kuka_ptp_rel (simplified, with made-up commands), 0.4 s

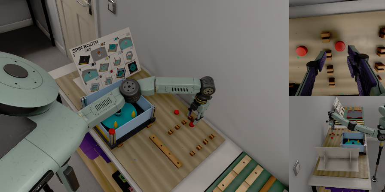R joints 18 107 96 46 74 98 -40, 727 -444 82, 0 1 -100, -42 -91 -1, 47. Torso joints 610. Base. Camera -76 -486 1023, 62 27 -74, 49 -87 9

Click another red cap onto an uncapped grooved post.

PTP_REL {A1 1.31, A2 -1.17, A3 0.60, A4 -1.35, A5 0.61, A6 -0.85, A7 0.22}
